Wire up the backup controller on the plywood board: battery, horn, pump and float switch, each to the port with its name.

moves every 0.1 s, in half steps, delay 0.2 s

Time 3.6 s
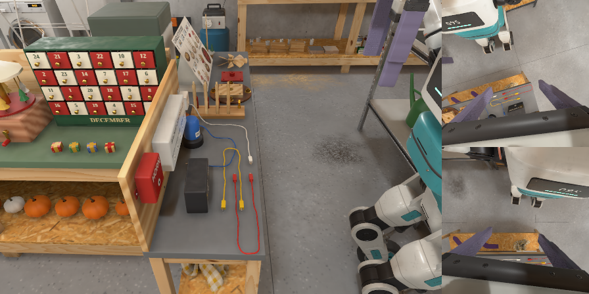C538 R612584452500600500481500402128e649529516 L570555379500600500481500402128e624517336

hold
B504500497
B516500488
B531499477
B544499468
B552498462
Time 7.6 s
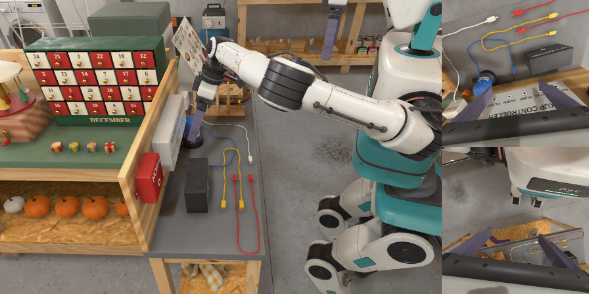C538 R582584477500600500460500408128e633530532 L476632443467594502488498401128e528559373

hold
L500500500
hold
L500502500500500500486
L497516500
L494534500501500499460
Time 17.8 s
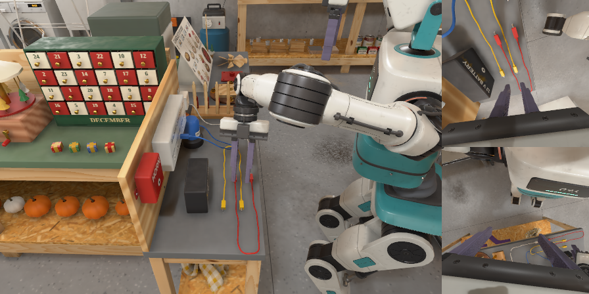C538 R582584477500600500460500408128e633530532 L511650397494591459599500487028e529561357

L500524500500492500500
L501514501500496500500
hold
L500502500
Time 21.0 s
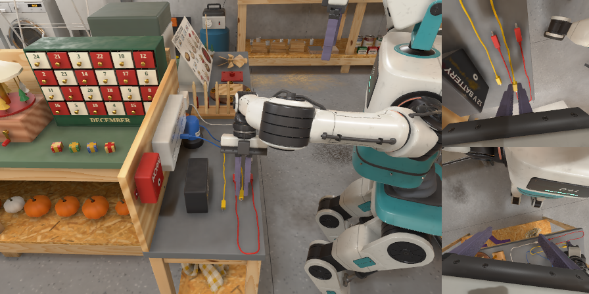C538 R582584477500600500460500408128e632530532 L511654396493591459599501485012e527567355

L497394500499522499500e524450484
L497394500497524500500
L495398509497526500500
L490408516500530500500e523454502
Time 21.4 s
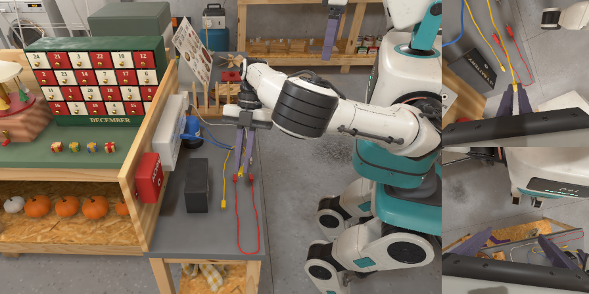C538 R582584477500600500460500408128e632530532 L510630397486591461594500466012e532556350

L484432531500534500500e522452518
L478458546500536500500e510468529
L473482557500536500500
L469494561500536500500
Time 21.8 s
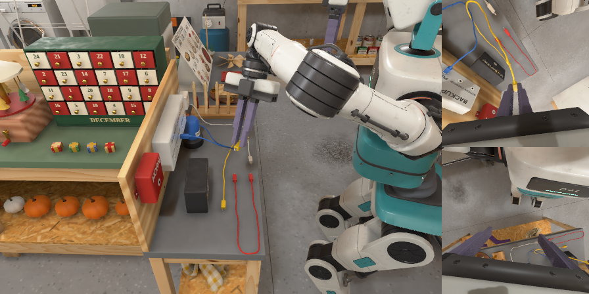C538 R582584477500600500460500408128e632530532 L507614403477591465583500444012e536547353

L470502563500536500500
L472502564501536501500
L472504567501538501500
L472504567501538501500
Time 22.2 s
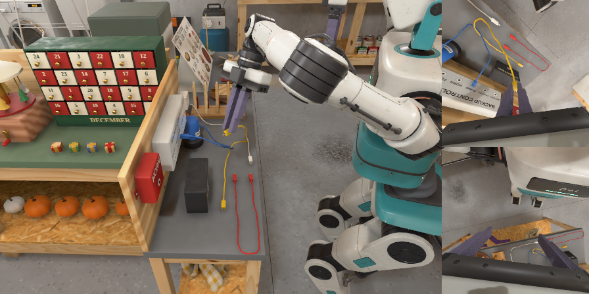C538 R582584477500600500460500408128e633529532 L500614417468591473564499423012e534548362

L473504566501536501500
L472502567501536501500
L470504566501538501500
L469506564501538501500
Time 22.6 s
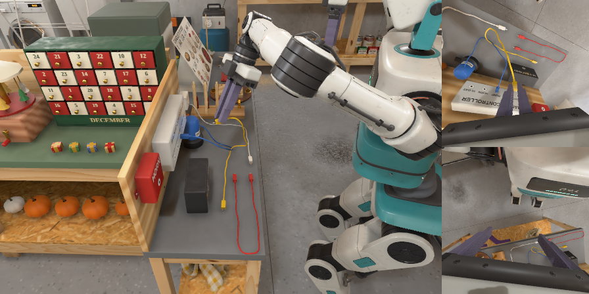C538 R582584477500600500460500408128e633529532 L494615432462591483540500408012e532550370

L466514562501536501500
L459528557500536500500
L446550545500532500500
L438566530501526501500
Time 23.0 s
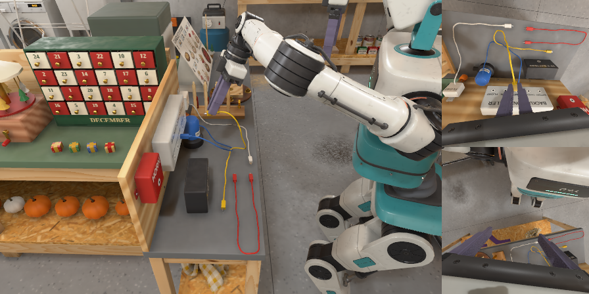C538 R582584477500600500460500408128e633529532 L486618446459591494513499401012e530554376

L445564514501518501500
L459550505501510501500
L472534501501504501500
L482520499501502501500
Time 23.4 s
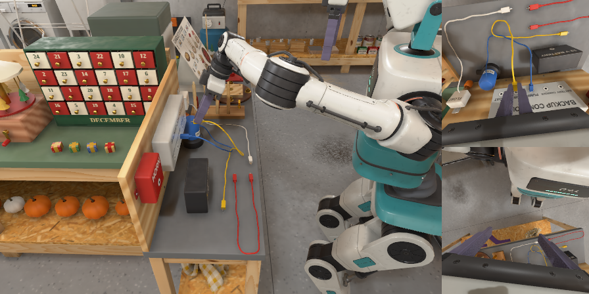C538 R582584477500600500460500408128e633530532 L475631450458591501498500400012e527563379

L490512499500502500500
L497506500
L499502501
hold
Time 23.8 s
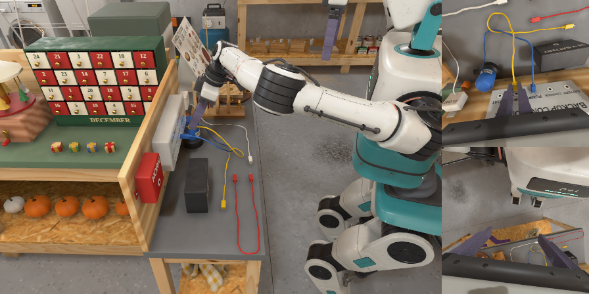C538 R582584477500600500460500408128e633530532 L472634450458591501496500400012e526565379

hold
hold
L497502500501500501500
L493502502500502503500
L492502500
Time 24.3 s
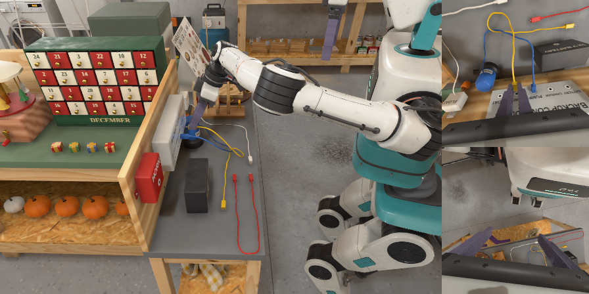C538 R582584477500600500460500408128e633530532 L472635451458591502496500400012e526565379

L490500502
L489500500501500501500
L489500500
L489500500
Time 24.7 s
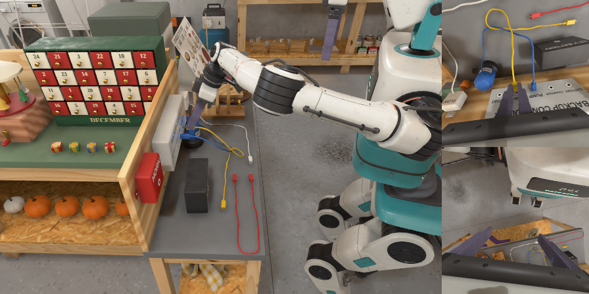C538 R582584477500600500460500408128e633530532 L470635451457590502496500400012e526566380

L484500502
L482500502
L479500502
L477502500
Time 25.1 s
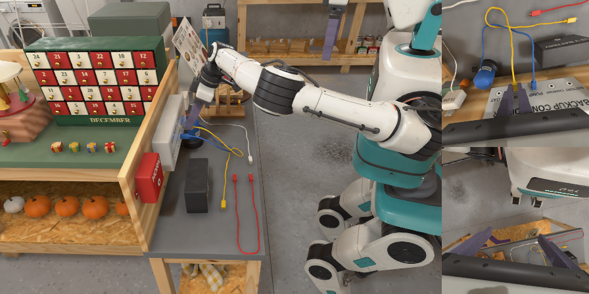C538 R583584477500600500460500408128e633530532 L469635451458591502496500400012e526566380

L476502502
hold
hold
L483500500
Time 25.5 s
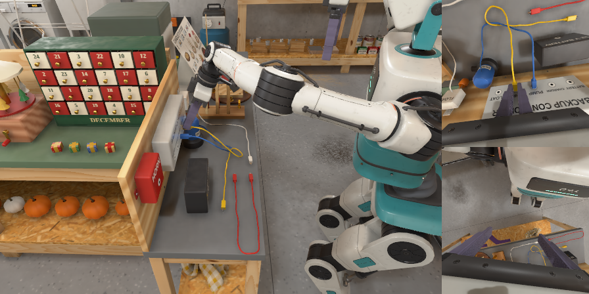C538 R583584477500600500460500408128e633530532 L467635451458591502496500400012e526567381

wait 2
L492502500
L499502501
L503500500
L506500500
hold
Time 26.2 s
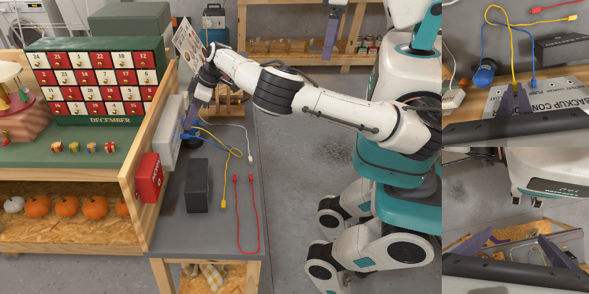C538 R582584477500600500460500408128e632530532 L467635451456590502496500400012e526566380

hold
L503500500
L500500500499500499516
hold
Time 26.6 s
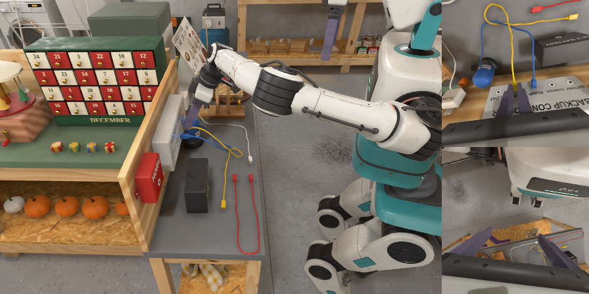C538 R582584477500600500460500408128e632530532 L467635451456590502496501400012e526566380

hold
L500500500
hold
hold
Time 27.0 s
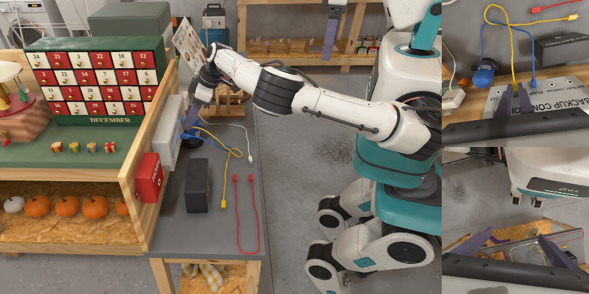C538 R582584477500600500460500408128e633530532 L467635451456590502496500400026e526566380

L501498501
L514482500
L531462499
L545438496500496500500
L551426496501490499500
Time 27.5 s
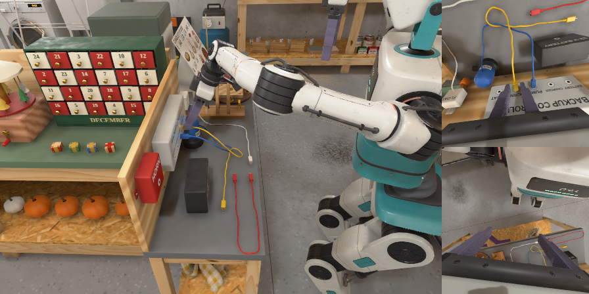C538 R582584477500600500460500408128e633530532 L471631451456590502496500400028e526564379

L551438496500480497500
L545460496500470497500
L541478498500466497500
L541490498500464497500
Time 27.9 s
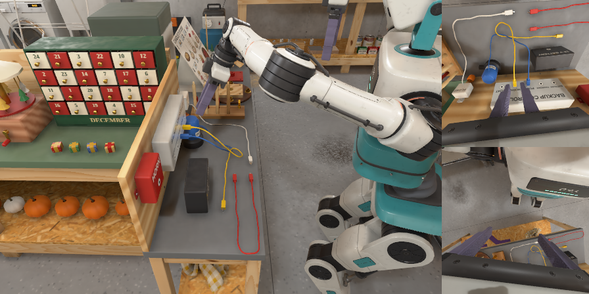C538 R582584477500600500460500408128e632530532 L481618450457590496510501401028e529556380

L541494498500464497500
L541498498500466497500
L540500499500466497500
L540500499500464497500
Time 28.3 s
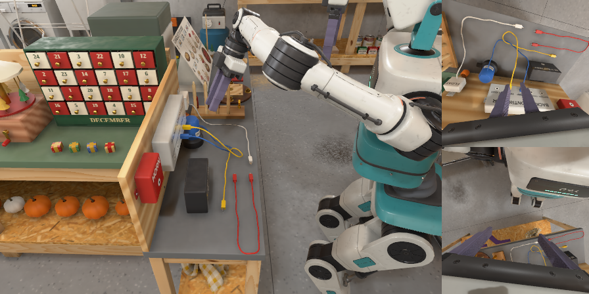C538 R582584477500600500460500408128e632530532 L489616449461591487534501406028e531554384

L541500498500464497500e512490525
L541500498501466499500
L540500499501466499500
L541500501501466496500
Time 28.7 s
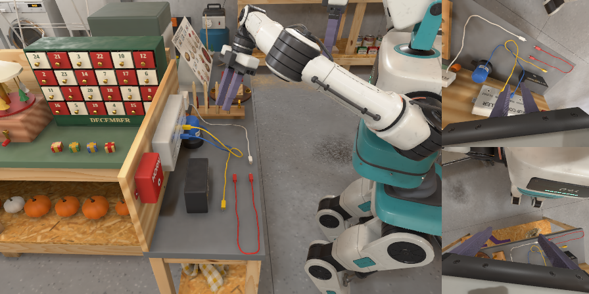C538 R582584477500600500460500408128e632530532 L500616449468592476560500420028e534552391

L541502501501466496500
L541504501501466499500
L540508499501464499500
L540512499501466499500e510492513
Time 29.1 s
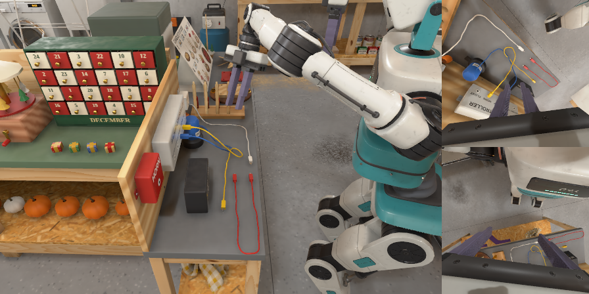C538 R582584477500600500460500408128e633530532 L509616449477592470579500439028e535552395

L537518499501466499500e513486512
L535524501503464500500e506494511
L533538501504464499500e496510510
L527556501503466497500e490522507
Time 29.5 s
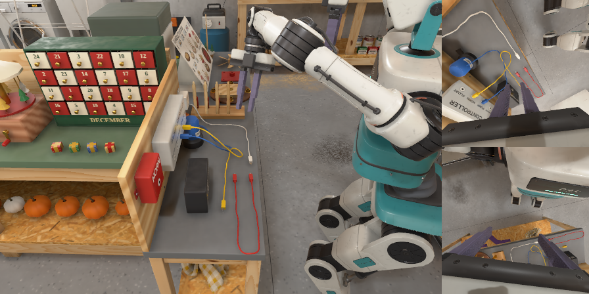C538 R582584477500600500460500408128e633529532 L517620449486593466593501463028e537550398

L517576500501470499500
L510594501501474499500
L504602501503476500500
L501598501503478500500
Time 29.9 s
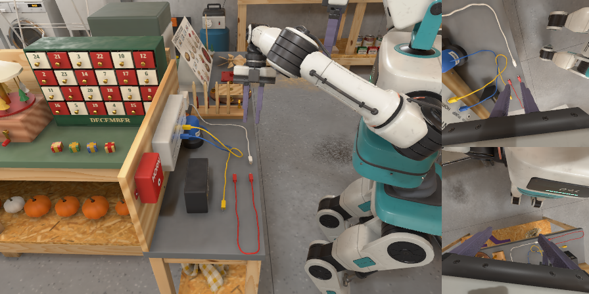C538 R582584477500600500460500408128e633529532 L521633449494593465599500483028e535555399

L503580500503484500500
L501562501501488501500
L500542500500490500500
L500524500
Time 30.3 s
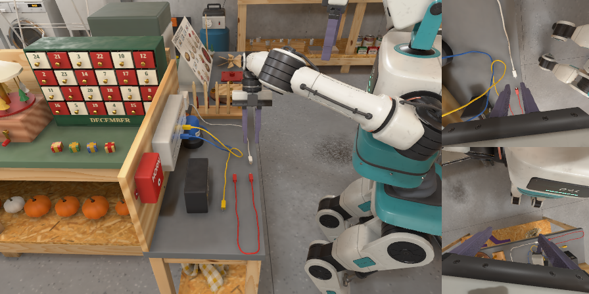C538 R582584477500600500460500408128e633529532 L522655449500594466600500500028e531567402

L500512500501498501500
L500506500
hold
L500502500
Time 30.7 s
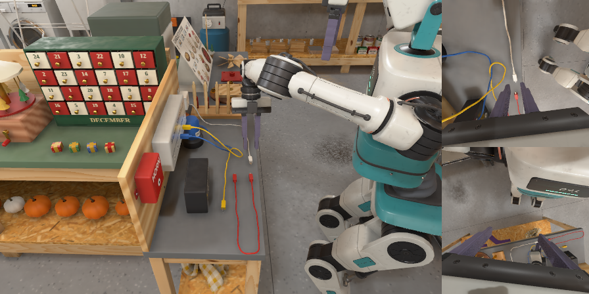C538 R582584477500600500460500408128e633529532 L522658449500594466600500503028e531569402

hold
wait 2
L500520500
L500540500500498497500
L501544499
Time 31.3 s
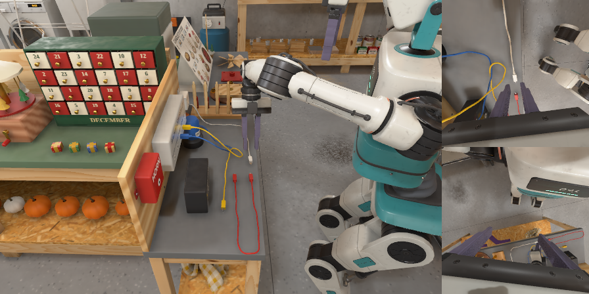C538 R582584477500600500460500408128e632529532 L522659449500594466600500502028e530570402

L501538501500500500500
L501528501
L500520500
L500512500
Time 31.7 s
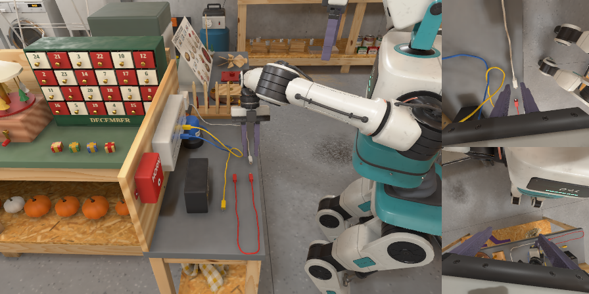C538 R582584477500600500460500408128e633529532 L522668449502594466600499503028e530576404

L500508500
hold
hold
L500500500500500500472
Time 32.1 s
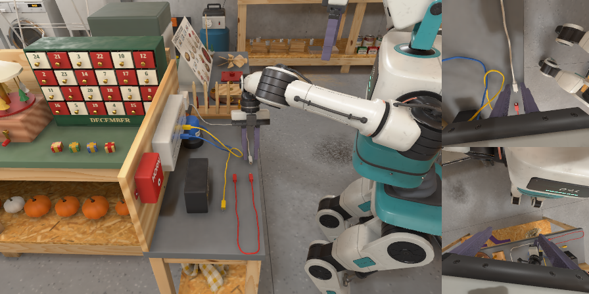C538 R582584477500600500460500408128e633529532 L522671449502594466600500503028e530577404

hold
hold
hold
hold
hold
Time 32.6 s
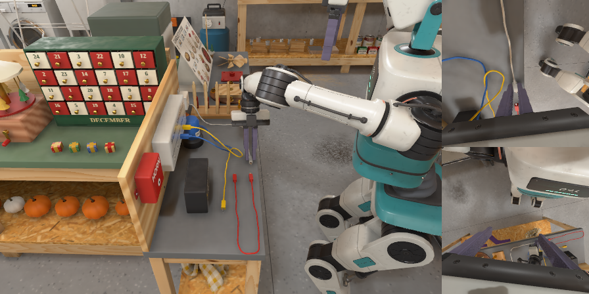C538 R582584477500600500460500408128e632529532 L522671449501594466600500503012e530577404

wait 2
L500474500500506500500
L497444500500512500500
L497416500500518500500
L499400499500524500500
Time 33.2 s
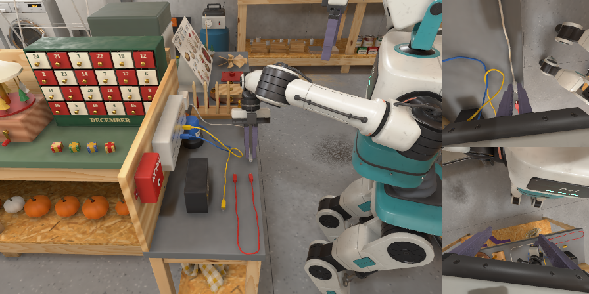C538 R582584477500600500460500408128e633529532 L522667449500594466600500500012e530575404

L497392500500524500500
L497392500499524499500
L497392500499524499500
L496394501499526499500
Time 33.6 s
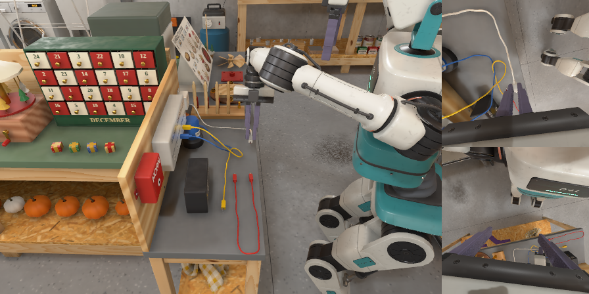C538 R582584477500600500460500408128e632529532 L521642449493594467598500480012e532561399

L492402503500528500500
L485416505500532500500
L475440509499534501500
L466462512499536501500
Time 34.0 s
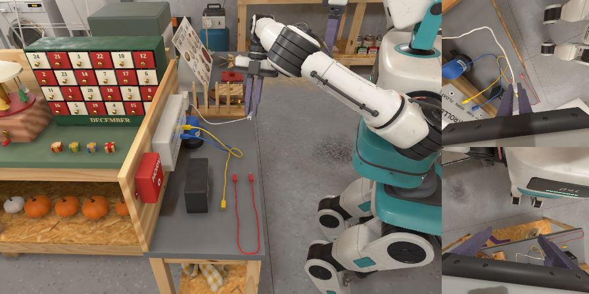C538 R582584477500600500460500408128e632529532 L519620450487594470591500459012e535551396

L465480513500538500500
L462490513500538500500
L461496515500536500500
L459500516500536500500
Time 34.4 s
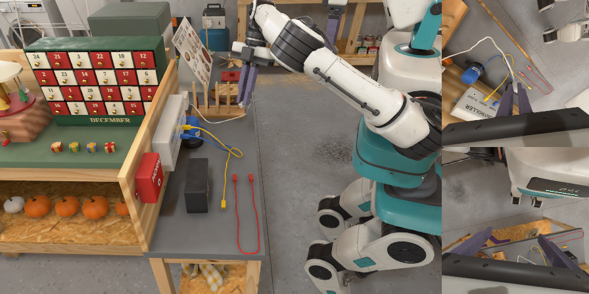C538 R582584477500600500460500408128e632529532 L513614452479594474578500437012e536550396

L459502516501538501500e497502494
L459504516501538501500e497502494
L459504516500538500500
L459506516500538500500
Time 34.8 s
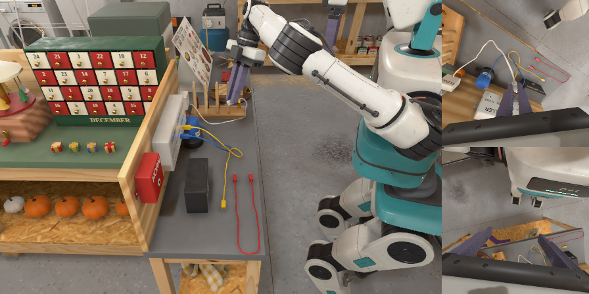C538 R582584477500600500460500408128e633530532 L504614456473594481557500418012e535551395

L458506518501536501500
L456510516501536501500
L452518515500538500500
L448528517500538500500
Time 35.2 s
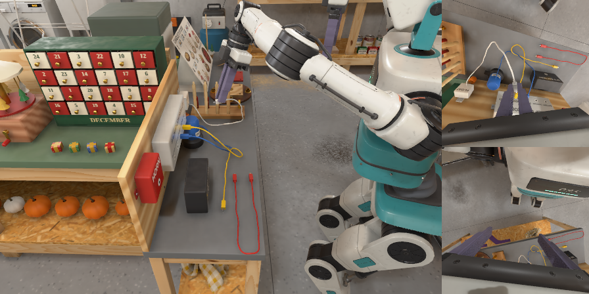C538 R582584477500600500460500408128e633530532 L493616460468594490528500404012e533555394

L438546515501534501500
L434560511501528501500
L444560507501518501500
L459550505501512501500
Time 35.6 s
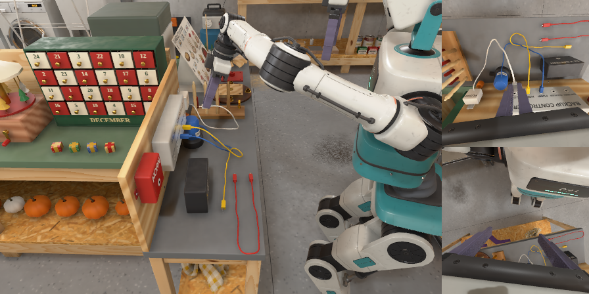C538 R582584477500600500460500408128e633530532 L480626463467594499503500400012e530563394

L475534503
L483522500499504501500
L492512500
L496506501
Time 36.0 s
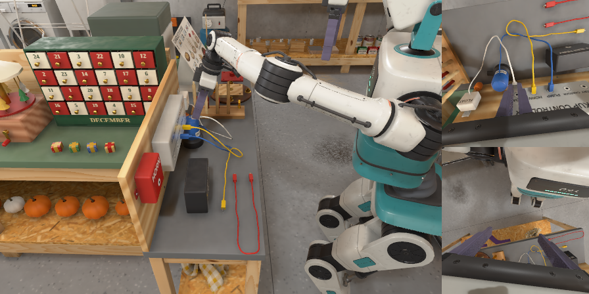C538 R582584477500600500460500408128e633530532 L473634464467594501497500400012e528568395

hold
hold
hold
L497500497501500501500
L494500497
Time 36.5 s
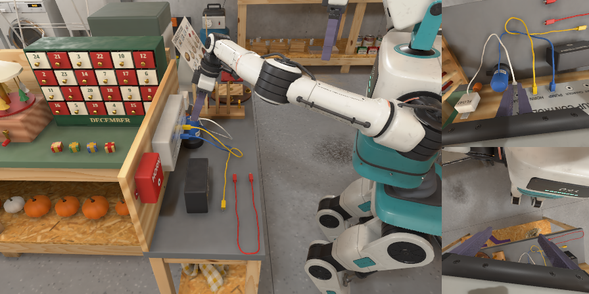C538 R582584477500600500460500408128e633530532 L473635464466594501496500400012e528569396

L492500500
L490500502
L490500502
L489500500
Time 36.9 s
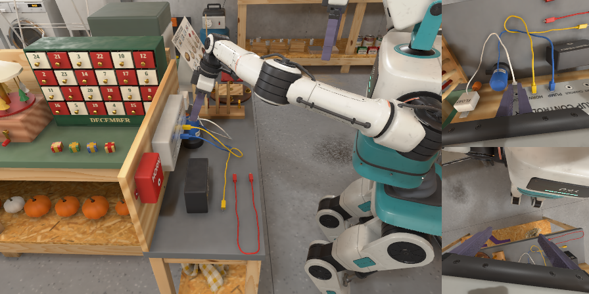C538 R582584477500600500460500408128e633530532 L472635463466594501496500400012e528569395

L489500500
L484502499
L480502500
L477502500
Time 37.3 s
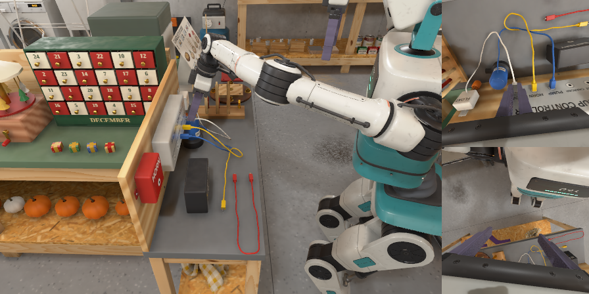C538 R583584477500600500460500408128e633530532 L470635464466594501496500400012e529570397

L477502500
L475502501
hold
hold
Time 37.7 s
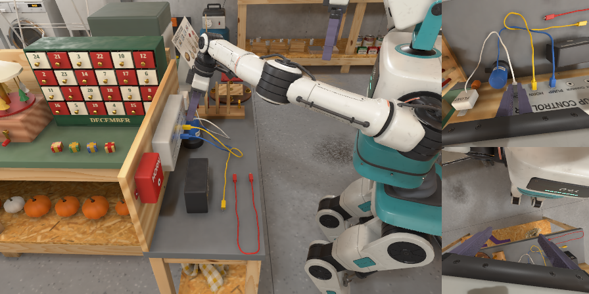C538 R583584477500600500460500408128e633530532 L468635464467595501496500400012e529571399

hold
L490502499
L499502499
L503502500501500504500
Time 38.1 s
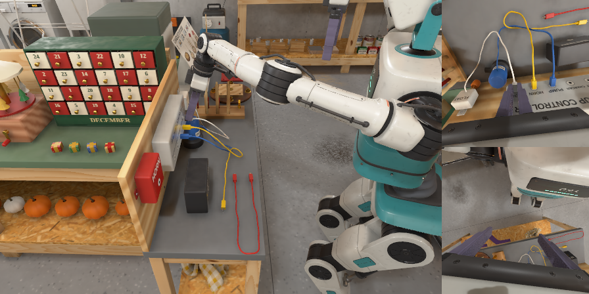C538 R583584477500600500460500408128e633530532 L468635464467594501496500400012e529571399

L506502500
hold
hold
L503500500
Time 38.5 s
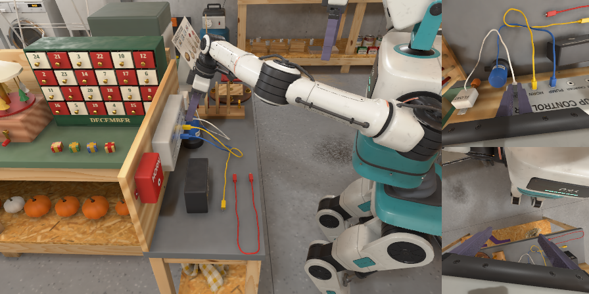C538 R582584477500600500460500408128e632530532 L468635464464593502496501400012e528570397

L500500500500500497516
hold
hold
hold
L500498500500500500509
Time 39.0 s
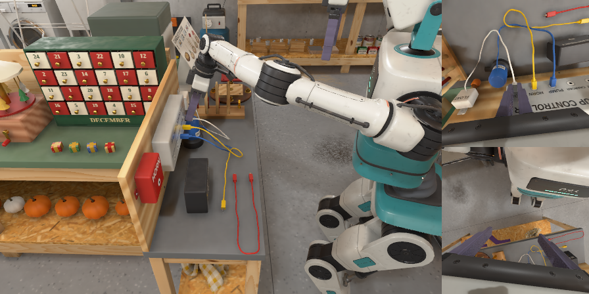C538 R582584477500600500460500408128e633530532 L468635464465594502496501400027e529570397

L514482500500502500500
L532462495500506500500
L555454481500514500500
L574460466500524500500
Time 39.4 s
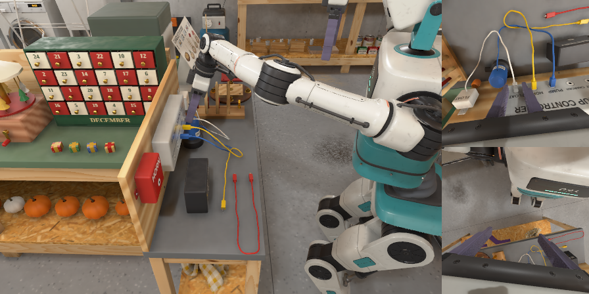C538 R582584477500600500460500408128e633530532 L470632464465594502495501400037e528567394

L583476455500530500500e497462405
L584490447499534499500
L584498445499536496500
L582502443500536497500
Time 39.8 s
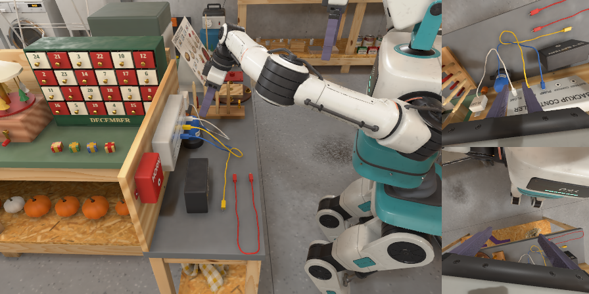C538 R582584477500600500460500408128e633530532 L486625456465593509476501403037e528559374

L582504443499536499500
L584504442497536497500
L584504442497536497500e520506419
L582506443499536499500e522510422
